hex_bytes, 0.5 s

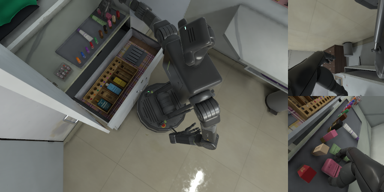R -227 1055 1024, -4 96 29, -60 21 -77, 55, tips 15 12 124, 24 81 125, 7 82 125, -10 40 66, -22 39 59. L 522 1269 138, 76 -34 56, -55 -79 26, 96, tips 15 12 123, 21 -106 124, 4 -106 125, -13 -107 122, -28 -104 102. Base. Camera 1815, 7 95 29, 100 -7 0

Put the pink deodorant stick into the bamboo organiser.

8308278BD80080080079D8007FD8028017F57FF7FF7E67F9800800800800800800800800800800800800000800800800800800800800800800800800800800800800800800800
